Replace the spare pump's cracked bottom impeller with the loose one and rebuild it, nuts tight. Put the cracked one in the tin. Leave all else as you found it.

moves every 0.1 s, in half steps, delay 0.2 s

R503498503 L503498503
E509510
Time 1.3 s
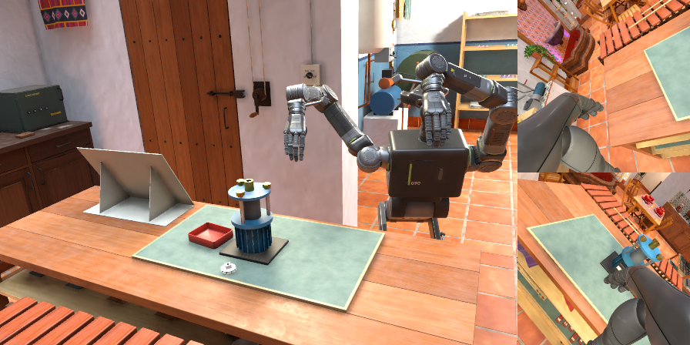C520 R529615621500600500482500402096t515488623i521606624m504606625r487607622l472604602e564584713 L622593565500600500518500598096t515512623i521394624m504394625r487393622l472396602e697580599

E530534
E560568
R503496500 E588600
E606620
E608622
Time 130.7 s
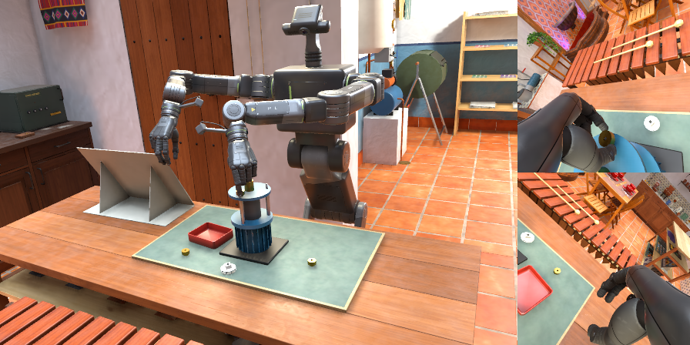C520 R418602588501600500467500406041t515519624i524575626m506574625r490540566l478539559e418552689 L477612534500600500490500600011t515471624i516434625m507456563r490458557l478458551e552565572

L502494504501614502500t500502500m500500502r500501502l500501501
L499494503501606502500m500501505r500500503l501502503e556508481
L501496502501600502500m500501505r500500503
L502496499501594502500i500499500m500500506r500500504l501502503
L503500501502590504500i499500500m499500507r500501505l500501506
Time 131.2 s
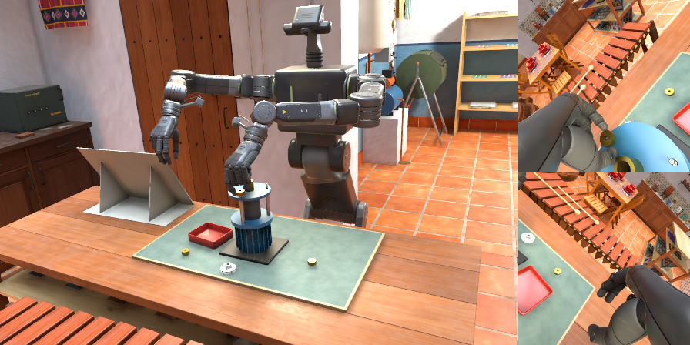C520 R418601588500600500467500406041t515519624i524575626m506574625r490540566l478539559e418552690 L477612534501600500576499564015t515474624i516432625m507456566r490459559l479460553e573567563

L503500501502588504500t501496500i500504500r500501506
L502500499501590502500
L502498499500586500500t500496500i500505500r500500502
L501498502499556503500t500501500
L502498504t500496499i500504499r500500499l500500499
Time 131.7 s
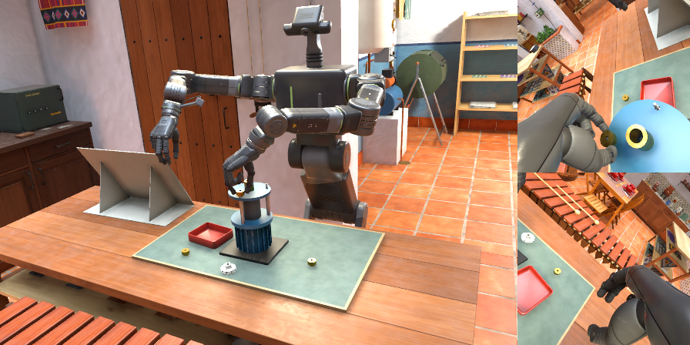C520 R418601588500600500467500406041t515519624i524575626m506574625r490540566l478539559e418552690 L477612533501600500600499491011t515472624i516435625m506457574r490460566l478461560e571572564

Lt500491498i501507498m500500497r500500497l501499498
L504498500500494500500t500488497i501509497l501500497
L504498500499466498500m501500497r500500497l501499497e530498488
L503498501499434498500t501488497i502510497m501500497r500500497
L504496503500418500500m500500497r500500497l501500498
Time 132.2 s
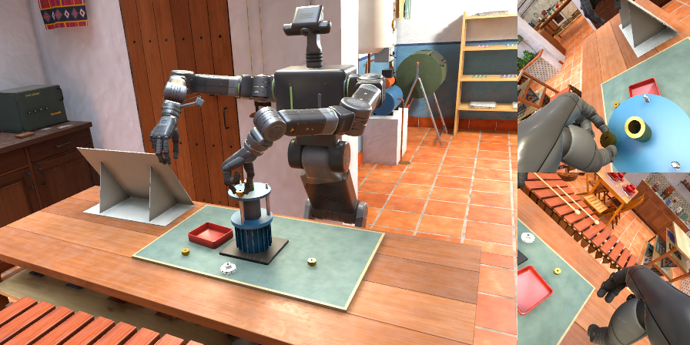C520 R418601588500600500467500406041t515519624i524575626m506575625r490540566l478539559e418552690 L477612534500600500597500475009t515472624i516438625m506457572r490460564l479461558e565572566

L504496503501414502500i501510497m500500497r500500497l500500498
L503498501501412502500m500500497r500500497l500500498
L503498501500410500500
L504498503500406500500t503489497i501510497m500500497r500499497l500499498
L504498503500400500500
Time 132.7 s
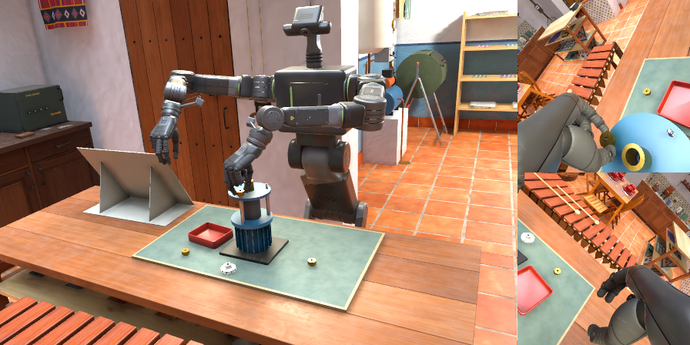C520 R418601588500600500467500406041t515519624i524575626m506575625r490540566l478539559e418552690 L477612534500600500591500541009t514471624i515438625m507457567r490460560l479460554e576569562

L504498503500392500500e428480522
L503498501500386500500t503491498m500499498r499499499l500499499
L502498504500382500500
L502496504499394498500t502494498i501507498
L503498505499436498500t500498500i500501500m500501501r501500500l500501500
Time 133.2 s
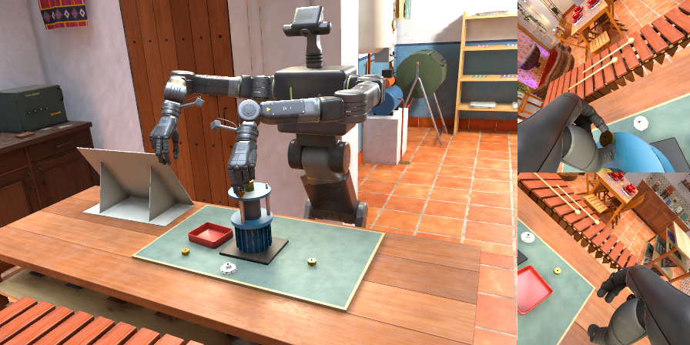C520 R418601588500600500467500406041t515519624i524575626m506575625r490540566l478539559e418552690 L477612533499600500514500599009t515470624i515437625m507456564r490459557l478459552e563564566

L503498505502490499500t500501500i500499500
L505496502502552499500i500499500e548490472
L505496502502594499500t500502500i500499500
L505494502500614500500t500503500i500499500
L504496503503616501500t500503500i500498500
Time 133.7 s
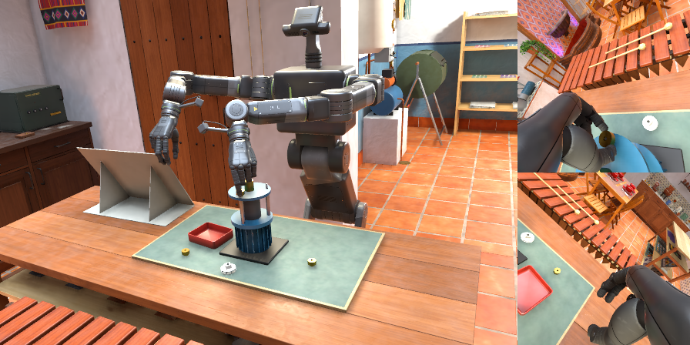C520 R418601588500600500467500406041t515519624i524575626m506575625r490540566l478539559e418552690 L477612533500600500500500600011t515472624i515434625m507457564r491459557l478459552e554564571

L504496503501610502500e573512475
L501498502501602502500i500498500m500500504r500502503l500500503
L501498502501596502500m500500506r499501506l501501503e525512492
L502498499501592502500m500500506l501501506
L504498498501588502500t500497500i500504500m499500507r499500506l501501506
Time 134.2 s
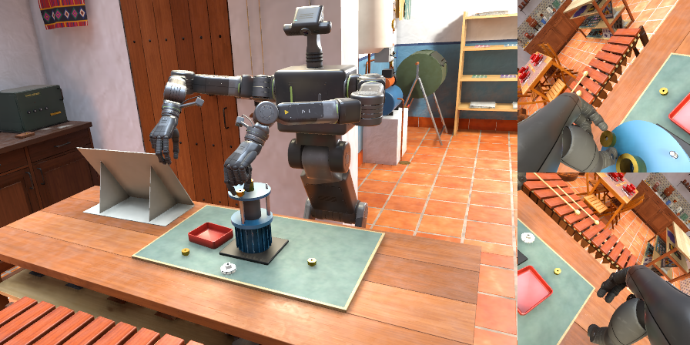C520 R418601588500600500467500406041t515519624i524575626m506574625r490540566l478539559e418552690 L477612534501600500582499557015t515475624i515432626m507457566r491460558l478460553e574566562

L503500501501588502500t500496500i500506500
L503500501501586502500t500496500i500506500r500500503
L503500501501570502500t500496501i500505500m500499501
L502500504501540502500t500498500i500504499
Lt500493498i501508497m500500498r500499498l500500498
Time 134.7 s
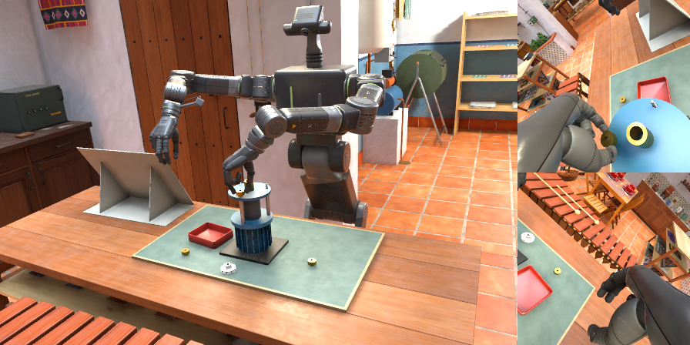C520 R418601588500600500467500406041t515519624i524575626m506574625r490540566l478539559e418552690 L477612534500600500599500484011t515472624i515435626m506457574r490460566l479461560e569571564

Lt501488496i502511496m500500497r500500497
Lm500500497l501500497
Lt500487496m500500497r500500497
Li501511497m500500497r500500497l501499497
L504498500500484500500t500490498i501509498m500500497
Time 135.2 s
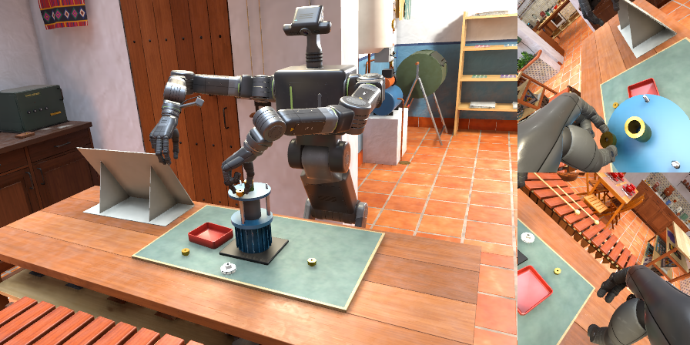C520 R418601588500600500467500406041t515519624i524575626m506575625r490540566l478539559e418552690 L477612534500600500597500474010t516472624i516438625m506456571r490460563l479461557e564571566

L504498500500452500500t500494499i501506499m500500497r500500497l500500498
L504498500500426500500t500493499m500500497l500500498e561488479
L503498501500416500500t501494499i501505499m500500497r500499498
L504498503500414500500t502493498l500499499
L504498503500412500500t503493498i501508498l500499499e505482497
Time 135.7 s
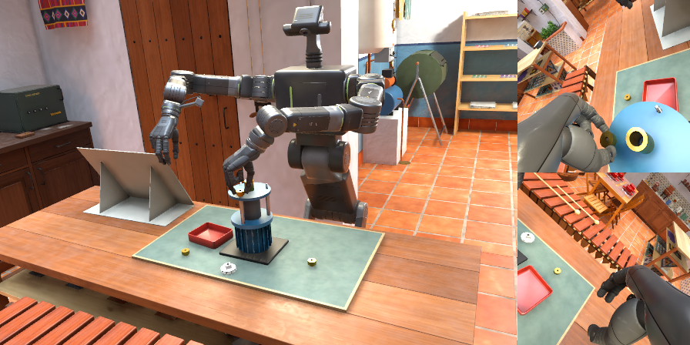C520 R418602588500600500467500406041t515519624i524575626m506574625r490540566l478539559e418552690 L477612534500600500600500510010t514472624i516437626m506456567r490460559l479460554e572571563

L503498501500408500500t503492498i501509497m500499499r500499499l500499499
L501498502500404500500t502492498i501511497m500499498r500499498l500499499
L502498504500398500500t502490498i501511497l500499498
L504498503500390500500i501512496m500500498r499499498e419482527
L504498503500384500500
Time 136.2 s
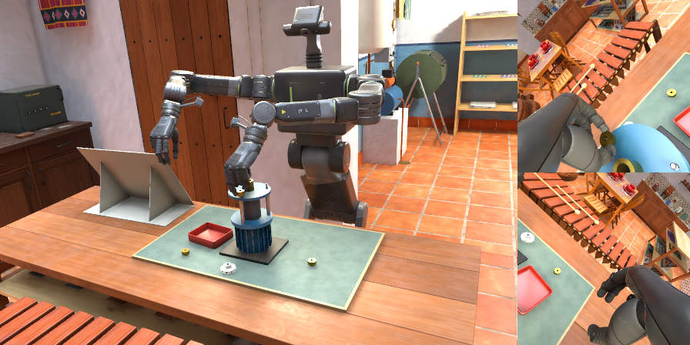C520 R418601588500600500467500406041t515519624i524575626m506575625r490540566l478539559e418552690 L477612534500600500562500579009t514471624i516437626m506455564r490458557l478459552e573565563

L504498503499382498500i502511497
L503498505499410498500t501495499i501505499
L503498505499454498500t500499500i500499500m500500501r501500501
L504498504502514499500t501501500i500499500
L505496502502572499500t501502500i500499500e568490462
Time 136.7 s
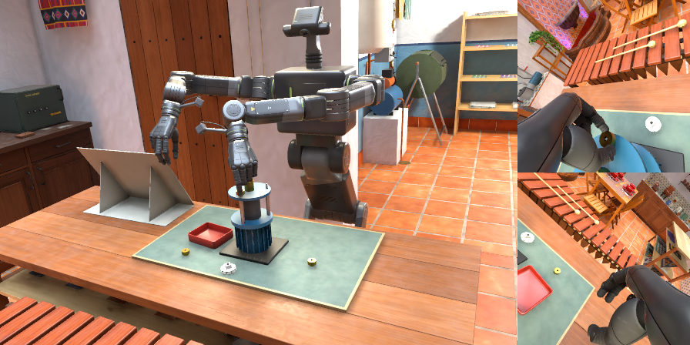C520 R418601588500600500467500406041t515519624i524575626m506574625r490540566l478539559e418553690 L477612533500600499478501598009t513470624i516436626m506455563r490458556l478458551e552563573

L507494501502606499500t500503500i500499500
L505494502503618501500t500504500i500498500
L502496504503614501500t500504500i500497500
L501496502501606502500t500502500i500497500m500500501r500501501l500501501e562508481
L501496502501600502500m500501505r499501502l501502503
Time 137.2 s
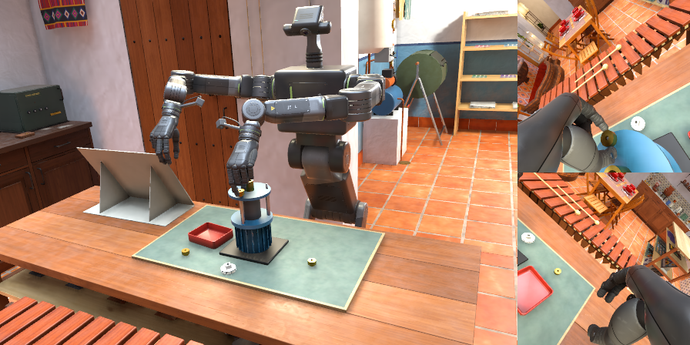C520 R419601588500600500467500406041t515519624i524575626m506574625r490540566l478539559e418552689 L478612534501600500548499588015t514474624i515433626m506455564r491458557l478458551e567563565

L503496501501592502500m500501507r499502506l500502505
L503498501501588502500t501500500m500501507l500501503
L502500499501588502500t501495500i500507499m500500506r500501507l500501506
L503500501501588502500r500500504
L503500501501584502500
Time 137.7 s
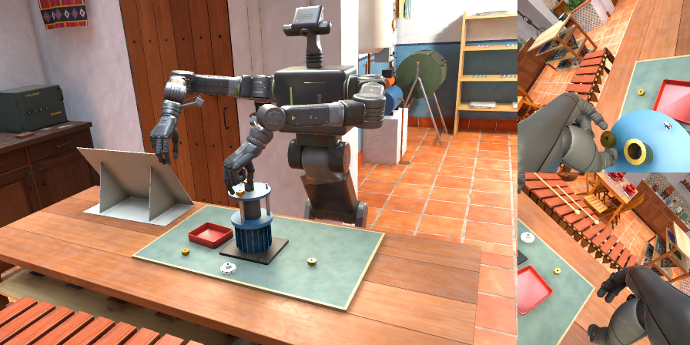C520 R418601588500600500467500406041t515519624i524575626m506574625r490540566l478539559e418552690 L477612534501600500597499523017t515476624i515430626m506457571r490460563l478460555e575567562

L502500504501560502500t500499500i499500500
Lt499497499i500504499
L503498501498506501500t500491498i501508498m500500498r500500497l501499498
Lt500487497i502511497m500500497
L504498498499472498500t500490498i501507498m500500497r500500497l501499497e524492490
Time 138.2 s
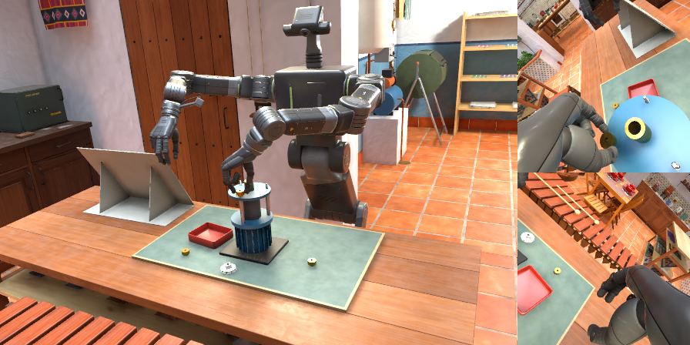C520 R418601588500600500467500406041t515519624i524575626m506575625r490540566l478539559e418552690 L477612534500600501597500474012t516473624i515437625m507457574r490460566l478461560e564571566

L503498501500438500500t500490497i501508497m500500497r500500497l501500498
L504498500498418501500t500489497i501508497m500500497l500500498
L504498500499414503500m500500497r500500497l500500498
L503498501500414500500i501509498m500500497r500500497l500500498
L503498501500410500500e494494501
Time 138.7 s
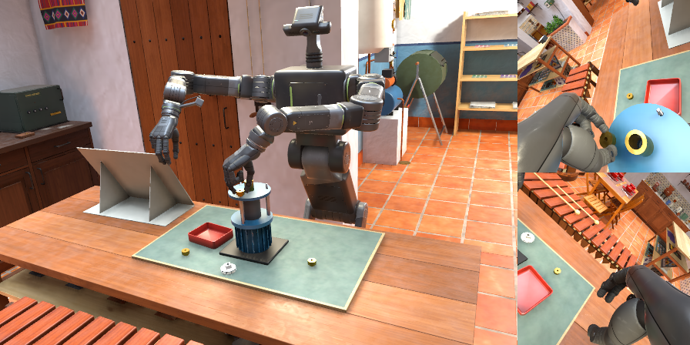C520 R418601588500600500467500406041t515519624i524575626m506575625r490540566l478539559e418552690 L477612534501600500599500516010t515471624i516437625m507456569r490460561l479460556e573569563

L503498501500404500500t501491498m500500497r500499497l500499498
L503498501501396502500
L504498500500390500500m500500497l500499498
L504498500500384500500
L504498503499382498500m500499498r500499499l500499498
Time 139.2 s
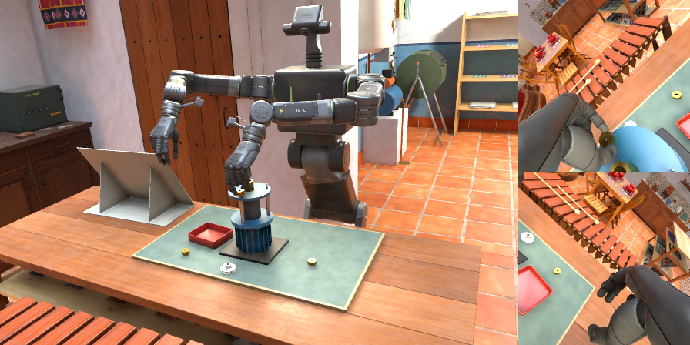C520 R418602588500600500467500406041t515519624i524575626m506574625r490540566l478539559e418552690 L477612534500600501554500584009t515470624i515437625m507456565r490459557l478459553e572566563

L504498503499394498500t501494499i501507498l500499499e394492557
L504498504499432498500t500498500i500502500m500500501l500500501
L504498504500484500500t500501500i500499500r500501501
L506498504502546499500t500502500i500499500
L506496504502592499500t500503500i500499500
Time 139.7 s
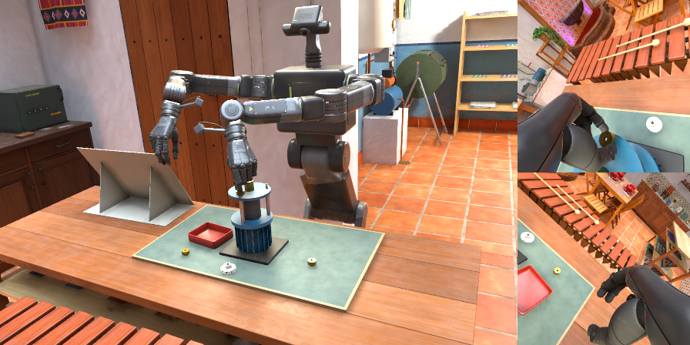C520 R418602588501600500467500406041t515519624i524575626m506574625r490540566l478539559e418552690 L477612533500600499477501597010t516470624i515435626m507456563r490458556l478458552e550564573

L505494502503614501500t500503500i500499500e599506453
L504494503501618502500i500498500
L501496502501612502500
L499498503501604502500e553508485
L501498502501598502500
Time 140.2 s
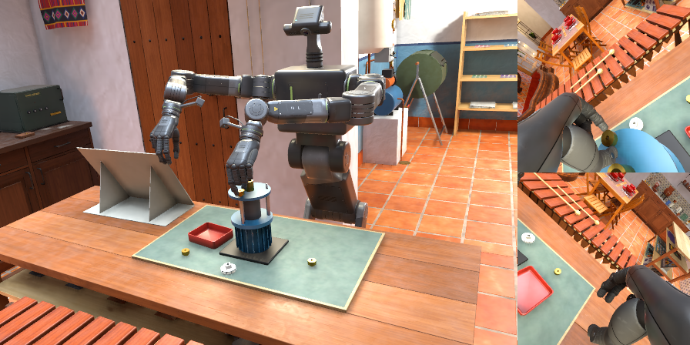C520 R419601588500600500467500406041t515519624i524575626m506575625r490540566l478539559e418552690 L478611534501600500555500583015t515474624i515432626m507456564r490459557l478459552e568565564

L503496501501592502500t500501500i500499500m500501505r500500503l501502503
L502498499502588504500t500498500i500504500m499500510r500500509l501502507
L500498500502588504500t500496500i500506500
L502500499501586502500
L503498501501574502500t499500500i500502499
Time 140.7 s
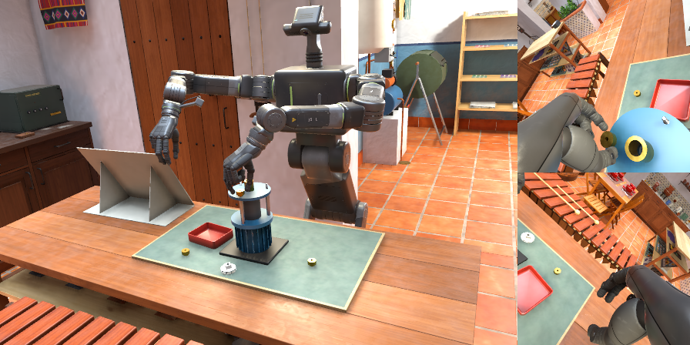C520 R418601588500600500467500406041t515519624i524575626m506575625r490540566l478539559e418552690 L477611534501600500599499516013t516474624i515433626m506457571r490460563l479461557e574569562

L502500504501544502500t500496499i501505498m500500499r500500499
Lt500491498i501509497m500500497r500500497l500500497
L505498502498502501500t500489497i501510497l501500497
Lm500500497r500500497
Lt501489497m500500497r500500497l501499498
